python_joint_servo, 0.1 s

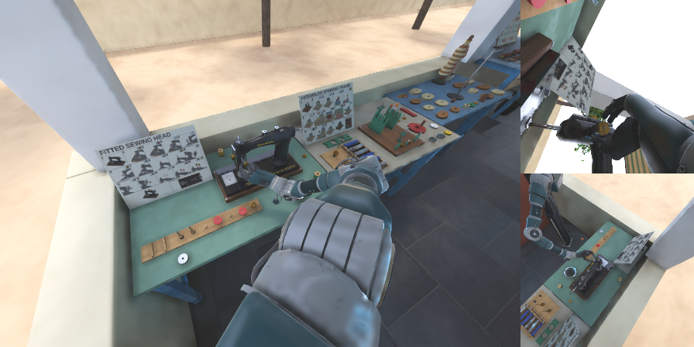R joints -16 63 -32 72 -122 -65 112, 444 -501 185, 88 -47 2, 44 84 32, 35, tips 15 21 124, 24 72 125, 7 71 125, -10 40 60, -22 40 55. Torso joints 839. Base. Head -57 50. Camera 93 -71 796, 35 -53 -77, -84 -55 0
arm.servo_j([-0.278, 1.108, -0.557, 1.265, -2.127, -1.126, 1.954])
arm.gripper.move(0.035)
arm.move_thumb(0.015, 0.021, 0.124)
arm.move_index(0.024, 0.072, 0.125)
arm.move_middle(0.007, 0.071, 0.125)
arm.move_ring(-0.010, 0.040, 0.060)
arm.move_little(-0.022, 0.040, 0.055)
torso.move(0.839)
base.move(0.000, 0.000, 0.000)
head.move(-0.990, 0.875)

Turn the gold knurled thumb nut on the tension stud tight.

arm.servo_j([-0.376, 1.260, -0.524, 1.426, -2.046, -0.885, 1.629])
arm.move_ring(-0.010, 0.041, 0.064)
arm.move_little(-0.021, 0.040, 0.057)
